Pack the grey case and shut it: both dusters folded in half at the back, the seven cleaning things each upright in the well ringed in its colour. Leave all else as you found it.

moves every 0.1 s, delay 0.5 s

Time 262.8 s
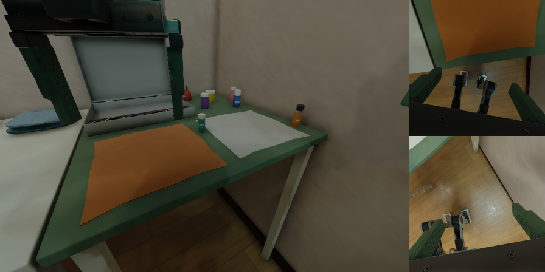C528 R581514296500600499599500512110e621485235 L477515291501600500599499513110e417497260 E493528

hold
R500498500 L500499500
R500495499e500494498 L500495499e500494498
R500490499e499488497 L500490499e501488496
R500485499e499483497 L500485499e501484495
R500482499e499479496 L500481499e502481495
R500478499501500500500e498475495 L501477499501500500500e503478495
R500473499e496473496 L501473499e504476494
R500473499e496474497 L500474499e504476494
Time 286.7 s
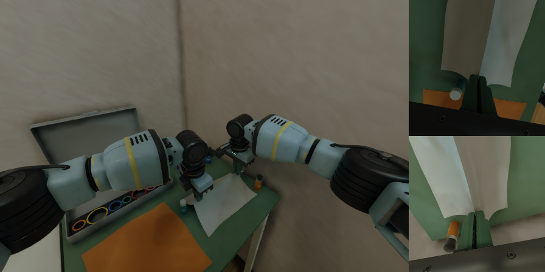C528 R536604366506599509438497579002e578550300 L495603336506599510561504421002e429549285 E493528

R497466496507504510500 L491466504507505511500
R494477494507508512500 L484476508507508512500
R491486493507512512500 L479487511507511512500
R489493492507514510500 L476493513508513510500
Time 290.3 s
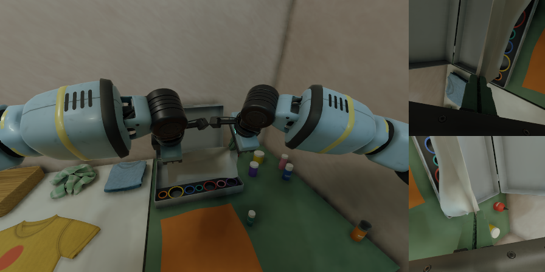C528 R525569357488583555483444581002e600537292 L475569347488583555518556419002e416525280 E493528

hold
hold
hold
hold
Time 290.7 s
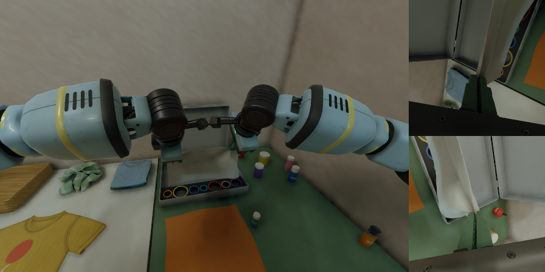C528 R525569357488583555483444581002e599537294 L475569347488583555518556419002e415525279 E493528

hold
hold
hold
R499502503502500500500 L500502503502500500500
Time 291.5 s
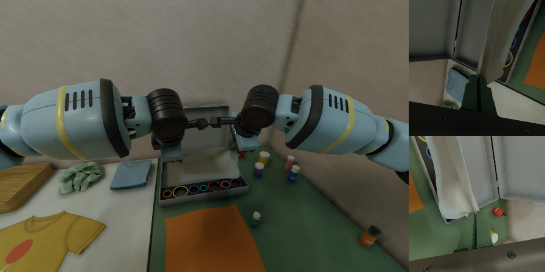C528 R525569357488583555483444581002e599537293 L475569347488583555518556419002e415525279 E493528

R495516529517501504500 L497517528517500503500
R494515532514500503500 L495515532514500503500e507513505
R493513534509500502500e487511506 L494512535509500502500e508511506
R493510534505500501500 L494509534505500501500e510511505
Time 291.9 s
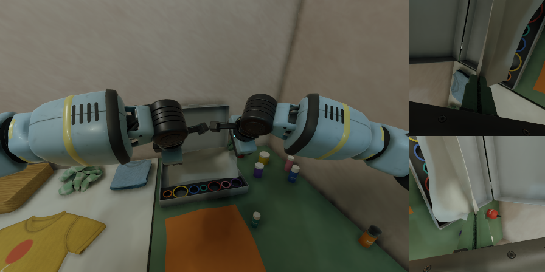C528 R524572362487576564484435574002e600539293 L475572351486576563516565426002e415527279 E493528

R493506532 L494507532503500500500e511510505
R493508530501500500500 L494507531
R493505529 L494505530
R493504529 L495503529
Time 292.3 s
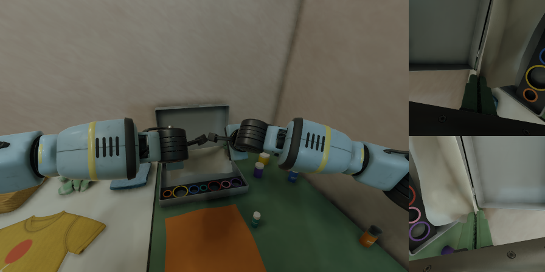C528 R522579375484560578487420559002e599547294 L473578364483560578512580441002e417532281 E493528

R494506528 L494505528
R494506527e473500505 L495507528
R494508525 L496508525
R496513516 L498512516501501500500
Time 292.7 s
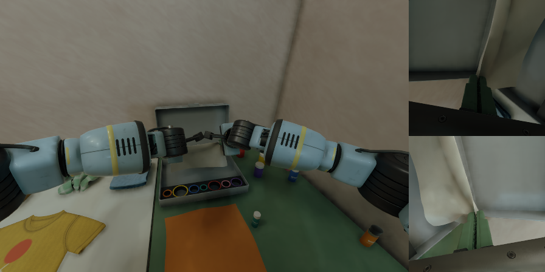C528 R519581388483558580488418556002e590549297 L470581378483558580512582444002e422536283 E493528

R499520506 L499519506
R500520500499500500500 L500520500499500500500
R501520495497500500500 L501521495498500499500
R502521490494500499500 L502521491495500498500
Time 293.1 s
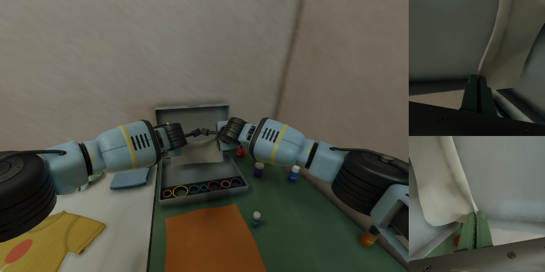C528 R517585401483557580488418556002e579551300 L467584391483558580512582444002e430542285 E493528

R503520486491500498500 L502521486491500498500
R503521483488500497500 L504520483488500498500
R504521481486500497500 L504520481486500498500e500501500
R504521480486500497500 L504520480485500497500e500502500
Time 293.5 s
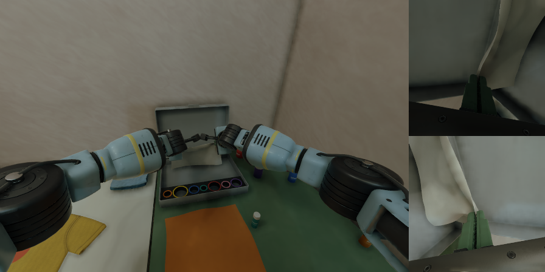C528 R516593403483558579488419557002e574555301 L467592393483558579512581443002e434547286 E493528

R505520480486500497500 L504520480486500497500e500503500
R505519480485500497500 L504520480486500497500
R504520480485500497500 L504520480485500497500
R504519480486500497500 L504519480486500497500
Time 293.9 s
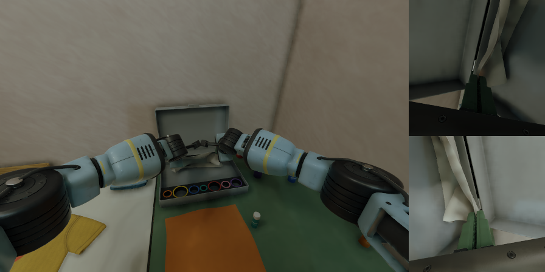C528 R518602397485570570485428568002e575557300 L468601387485569570514572432002e433550286 E493528

R504518481487500497500 L504518481487500497500
R503514485490500498500 L503514485490500498500
R502510490493500499505e497499501 L502509490493500499505
R501504494496500499500 L501504494496500500500
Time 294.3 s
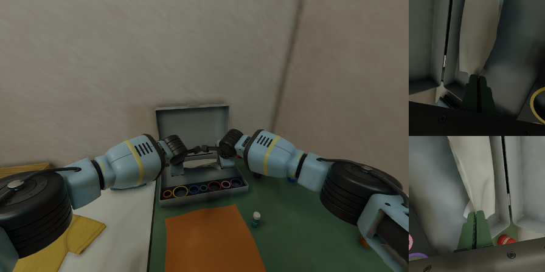C528 R520611388489584553483445582002e575558300 L470610378489584554517555418002e433552286 E493528

R501500497499500499515 L501501497498500500515
R501500496 L501500496
R501500495500500500509 L501500495500500500509
R501497495 L501497495
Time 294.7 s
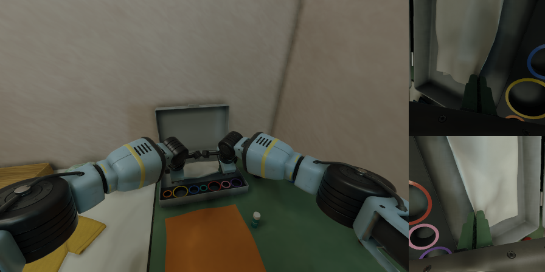C528 R521618381492592539481461590004e574559300 L472617370492592539519540410002e434555285 E493528

R502494495 L500494495
R502491496 L500492496
R500491497 L501491497
R500494499
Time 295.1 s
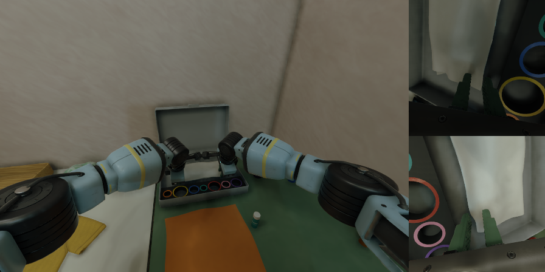C528 R521618379492593537481463591026e574558300 L472618368492593536519537409026e434555285 E493528

L500498499
hold
hold
R500494499 L500494500
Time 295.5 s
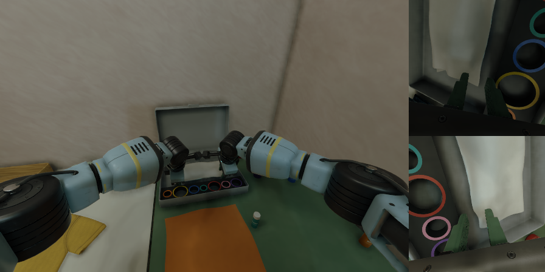C528 R522615377492593537481463591028e577558300 L472615367492593537519537409028e431553285 E493528

R500487498 L500487499
R501477496499500500500 L501477496499500500500e497485500
R502470492497500500508 L502470492497499499507e496481499
R504464482495500499500 L504465482495499499500e492479498
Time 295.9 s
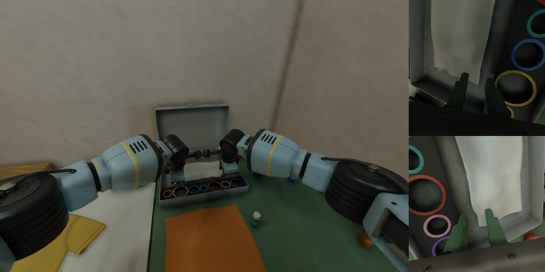C528 R522614377492593537481463591028e578557300 L472614366492593537519537409028e431553285 E493528

R506466472493500498506 L505467471493500499504e487479497
R508476461492500498500 L505477460492500499500
R509488453492500498500 L505489453491500498500
R509499450492500498500e527497492 L505500449491500498500
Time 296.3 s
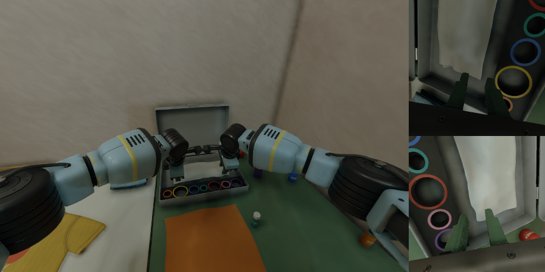C528 R522607375492593536481464591028e579554300 L473606365493593536519536409028e430549285 E493528

R508504449491500498500e524498492 L504506447492500498500
R508507448491500498500e522502492 L504508446492500499500
R508508447492500498500e521503492 L504508446491500499500e483501494
R509508447492500499500e520503492 L505508446491500498500e485502494
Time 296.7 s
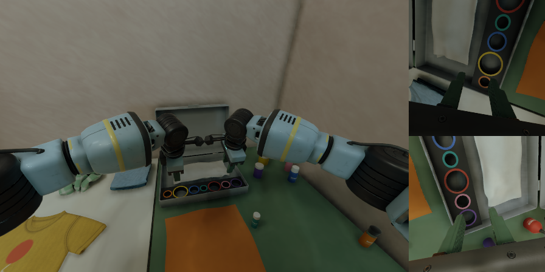C528 R525595362495596526480473594039e585547299 L475595351494596526520527406038e424541284 E493528

R509508448491500499500 L504508446491500498500e486505495
R508507452492500498500 L503508450492500499500e487505495
R506506457493500498500 L503507456493500499500e490504496
R504505469494500499500 L502506468494500499500
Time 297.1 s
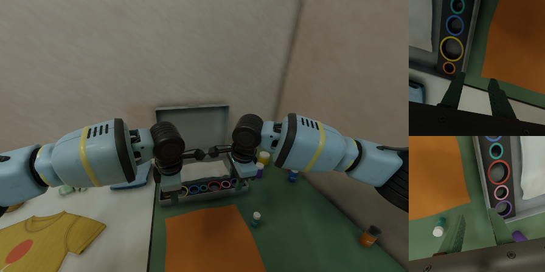C528 R528596339497599515479484597039e596547295 L477596329497599516521516403038e414541281 E493528

R503504481 L502504481496500499500
R502502491 L501502491
hold
hold
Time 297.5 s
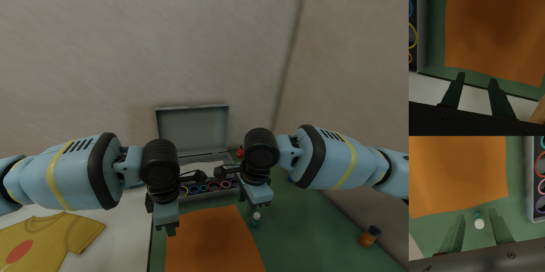C528 R532599318499600505479495598039e604548292 L479599307499600505521505402038e407543279 E493528

hold
R500504500 L500504500
R500511499 L500510500
R500522499499501500500 L500520501
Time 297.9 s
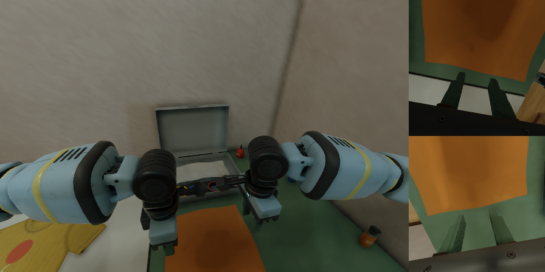C528 R533600311500600501479499598039e607549290 L479600300500600501521501402038e405544278 E493528

R500532499 L499530501
R499538498 L499536501499501500500
R499537499 L499537501
R500532499 L500531501
R500524500500500500500 L500522500
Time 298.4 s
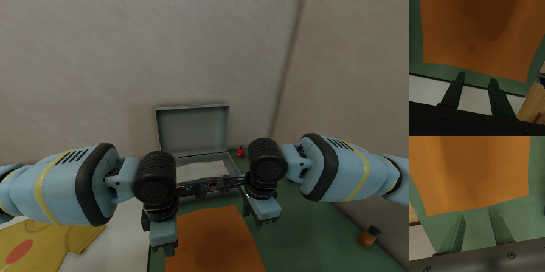C528 R533602311500600500479500598039e607550290 L479602300500600500521500402038e405545278 E493528

R500516500 L500514500
R500508500 L500508500
R500506500500500500497
R500504500500500500490
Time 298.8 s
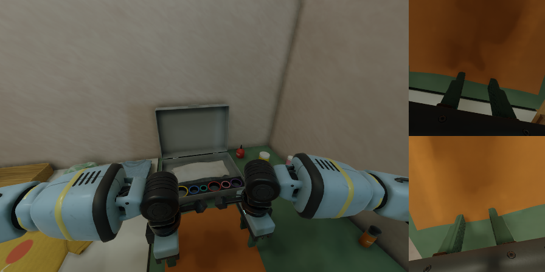C528 R533617310500600499480501598039e606558290 L479617300500600499520499402038e406554278 E493528

R500503500 L500503500
R500503501500500500509
R500502501 L500502500
hold
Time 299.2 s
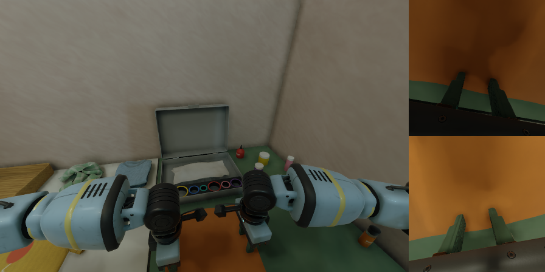C528 R533624310500600500480501598039e606561290 L479623301500600500520500402038e406557279 E493528

R500502499500500500490 L500502500500500500490
R500502499500500500490 L500502500500500500490
R500502500500500500490 L500502500500500500490
R500502501500500500490 L500502500500500500490
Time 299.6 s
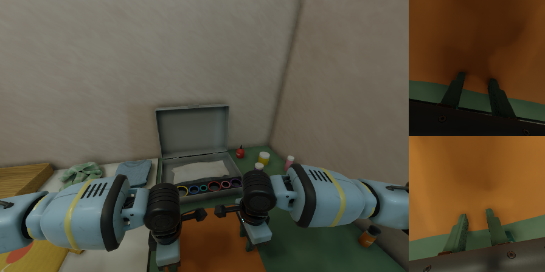C528 R533623310500600499480501598033e606561290 L479623300500600500520500402038e406557279 E493528

R500501500500500500490 L500502500500500500490
R500502500500500500490 L500502500499500500490
R500502500500500500491 L500503500499500500491
R500502501500500500495 L500502500500500500495
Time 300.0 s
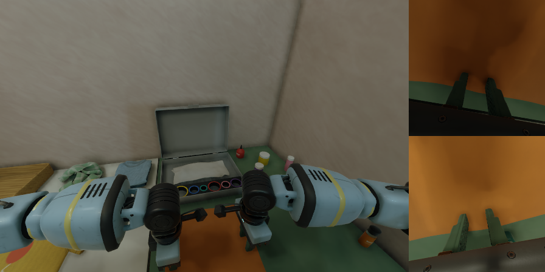C528 R533623310501600499480501598029e606561290 L479623300500600500520500402029e406557278 E493528

R500502501500500500495
hold
L500503500
hold
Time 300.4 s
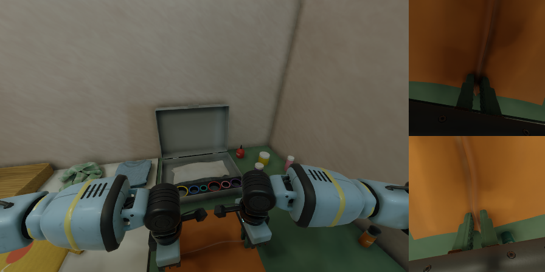C528 R533623310501600499480501598010e606561290 L479623300500600500520500402010e406557278 E493528

L500502500
hold
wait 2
L500503500
hold
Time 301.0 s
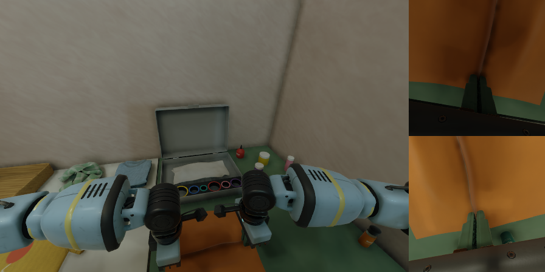C528 R533623310501600499480501598003e606561290 L479623300500600500520500402002e406557279 E493528

L500502500
hold
hold
hold
L500503500
hold
L500502500
hold
hold
hold
L500503500
hold
hold
L500502500
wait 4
L500503500
hold
L500502500
hold
hold
hold
L500503500
hold
L500502500
hold
hold
hold
L500503500
hold
hold
hold
R500495500 L500496500
R500487500 L500488500
R500475500 L500475500
R501466499501500500500 L500467499
R500462500502501501500 L500462499502500500500
R500462500503501501500 L499462500503501501500
R501460500505501501500 L499461500504501501500e498474499
R501459500507501502500e503476498 L500459500506501501500
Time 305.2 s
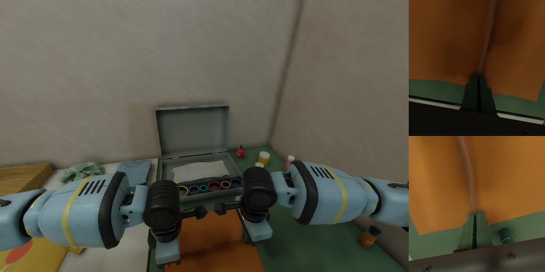C528 R533620310501600499480501598003e606560290 L479619300500600499520500402002e406556278 E493528

R500458499508501502500 L500458500508501502500
R500457500510501502500 L500457501510501502500
R500460505512501502500 L500460506512500503500
R499464514515500503500 L499464513515500503500
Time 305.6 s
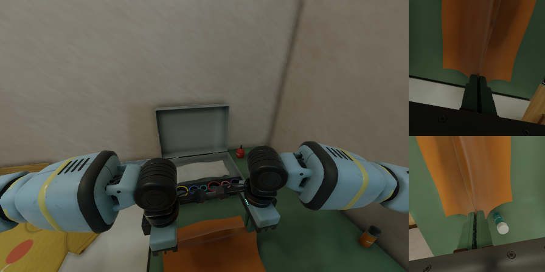C528 R533603310499600503481497598003e607553290 L479603300499600503519503402002e405548278 E493528

R499475526517499503500 L499476524517500503500
R498487536518499503500 L498488534518499503500
R497495542519499504500 L498496541519499504500e507493501
R498498543519499504500e504504497 L498498542519499504500
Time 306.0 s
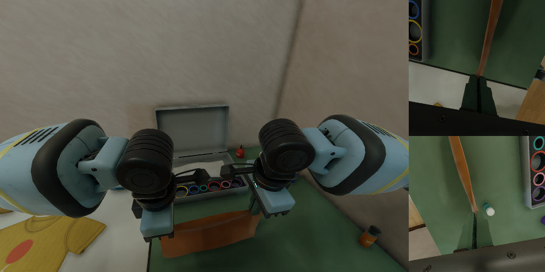C528 R533585310496598517483482597003e609543289 L479584301497599516518517403002e405536277 E493528

R498498544519499504500 L499498542519499504500
R497497545519499504500 L498498543519499503500
R495501547517499503500 L497501545518500503500
R493503548515500503500 L495503547516500503500
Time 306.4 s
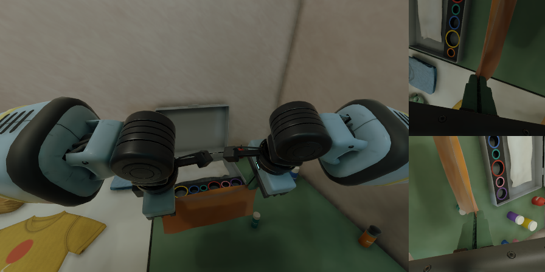C528 R532575322492591542483457589002e611540288 L478575312492591541517542411002e407529277 E493528

R492505548513500503500 L493505548512500502500e506507504
R491508546510499502500 L492507547510500502500e505509504
R491509544508499502500 L491508545508500502500e505510504
R491508540507500502500 L492509540507500501500e506510504
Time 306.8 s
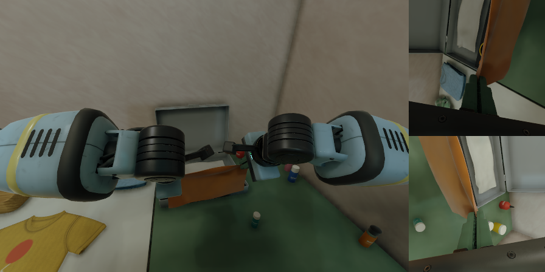C528 R531574342486575564485434574003e612543287 L477574331487576564516565426002e410528278 E493528

R493507530505500501500e487506507 L494507531505501500500
R495505519503500501500 L496505520503501500500
R497501509 L498501509502500500500
R499503503501500500500 L500502502
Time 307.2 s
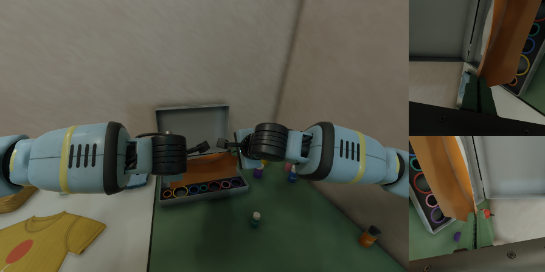C528 R528577362484563576487422561003e608548290 L474576351483563576513578438002e412532280 E493528

hold
hold
hold
hold
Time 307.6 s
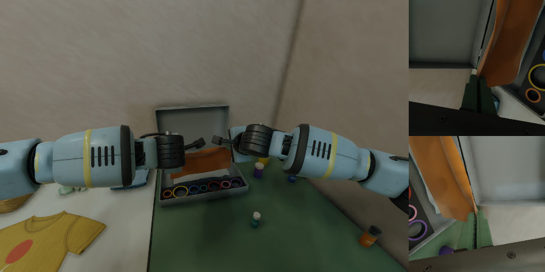C528 R525579374483558580489418557003e602550293 L471579363483558580512581443002e415535281 E493528

hold
hold
hold
hold
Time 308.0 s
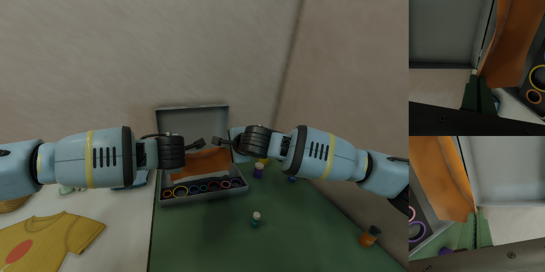C528 R525579374483557580489418556003e601551293 L472579363483558580512582444002e415535281 E493528

R499500505 L499501506
R497501512 L497502513
R495503520 L496503520
R495504525 L495503525
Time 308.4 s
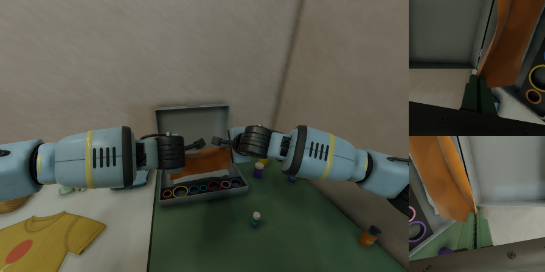C528 R525579374483557580489418556003e601551293 L472579363483558580512582444002e415535281 E493528

R494504526 L495503527
R494504527500500500500 L495504527
R494504527 L495503527
R494504527 L495503527501501500500
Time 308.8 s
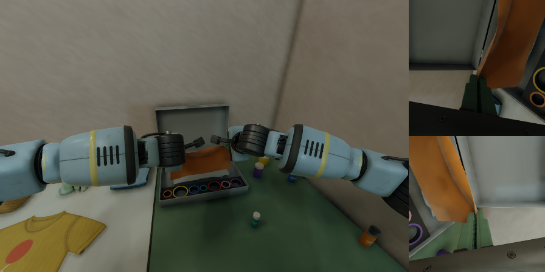C528 R524580378483557580489418556003e600551294 L471579367483558580512582443002e416536281 E493528

R494504527 L495503527
R494504526500500500500 L495504527e519507504
R495507523 L496507525501500500500e521508504
R496510520e477500504 L496510521e520509503
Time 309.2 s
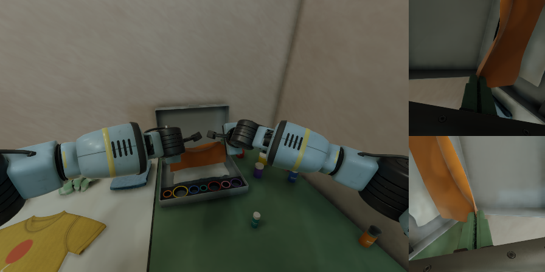C528 R522582389483557580489418556003e592552297 L468581378483558580512581443002e420539283 E493528

R498515512 L498514511
R499517503500500499500 L500517503
R501521496498500499500 L501521497499500500500
R501519494497500500500 L501520494497500500500
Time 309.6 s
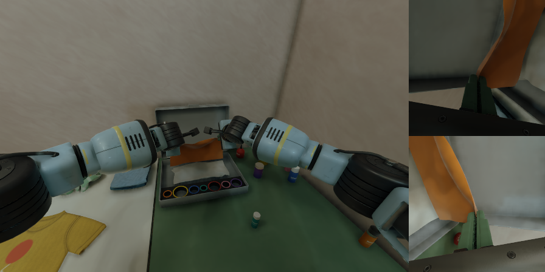C528 R519584401483558580489418556003e581553300 L466583390483558580512582443002e427543285 E493528

R503520489494500499500 L502520489493500499500
R503520485490500498500 L503519485490500498500
R504519483487500497500 L503519482488500497500
R503519481486500497500 L504519481486500497500
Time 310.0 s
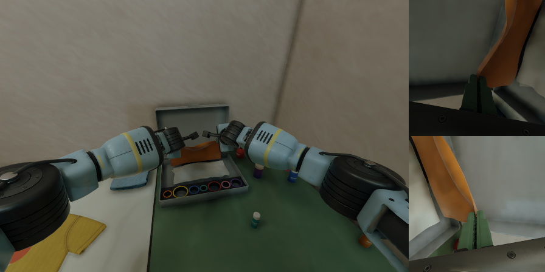C528 R518591405483558580488419557003e575555301 L465590394483558580512582444002e433547286 E493528

R504519480486500497500 L504519481486500497500
R504519480486500497500 L505519481486500497500
R504519480486500497500 L504519480486500497500
R504519480486500497500 L504518480486500497500
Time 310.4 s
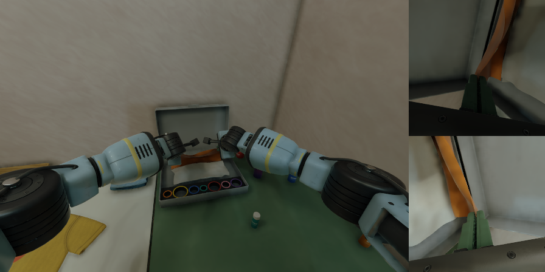C528 R520599400484567573487426566002e576557300 L466599389485567573513574435002e432550286 E493528

R504518481486500497500 L503518481486500498500
R504517482487500497500 L504516482487500498500
R504513486490500498500 L503513486490500498500
R503508491494500498505 L502509491494500499505e502500500
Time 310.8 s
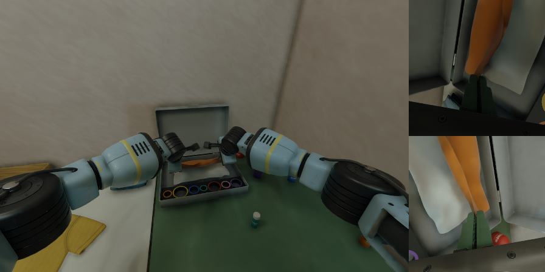C528 R521608391488581557484442580002e576558300 L468607380488581557517558421002e432552285 E493528

R501504495497500499500e499497501 L501504495497500500500
R500501497499500500517 L500500497499500500518
R501499496 L500500496
R502500494500500500509 L500500494500500500508
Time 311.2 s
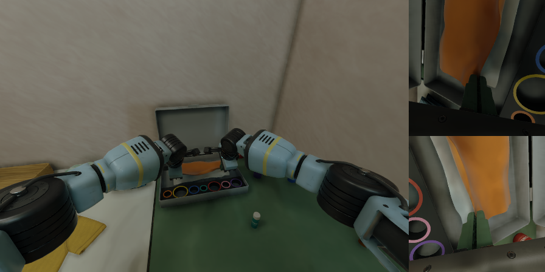C528 R523615383491591540482459589002e574559300 L470614372491591540518541411002e433555285 E493528

R502497495 L501497494
R501494495 L502494495
R500491496 L501492496
R501491497 L500491497
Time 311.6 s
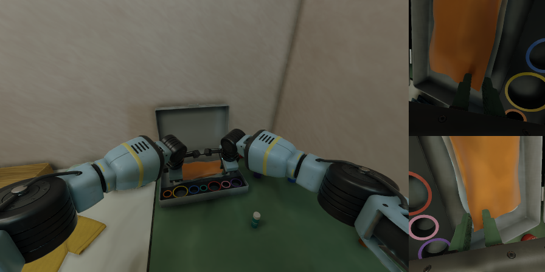C528 R523616381492593537481462591021e574559300 L470616370492593537519538409020e433555285 E493528

L500494499
R500498500
hold
hold
